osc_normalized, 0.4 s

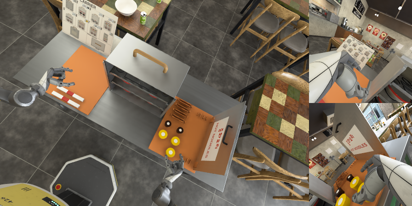R 522 -454 100, 82 49 -30, 50 -87 -5, 49, tips 11 6 134, 16 96 136, 6 47 80, -11 44 72. L 605 259 277, 63 -63 -46, -71 -71 0, 40, tips 12 -12 134, 16 -90 136, 7 -47 80, -11 -43 71. Base. Camera 382 -204 1077, 37 1 -93, 44 -88 17

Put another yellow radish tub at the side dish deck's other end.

[-0.042, -0.050, -0.109, -0.271, 0.063, 0.269, 0.05, 0.000, 0.000, 0.000, 0.000, 0.000, 0.000, 0.000, 0.000, 0.000, 0.000, 0.000, 0.000, 0.001, -0.002, 0.000, 0.000, 0.000, 0.000, 0.24, 0.000, 0.000, 0.000, 0.000, 0.000, 0.000, 0.000, 0.000, 0.000, 0.000, 0.000, 0.000, 0.000, 0.000, 0.000]
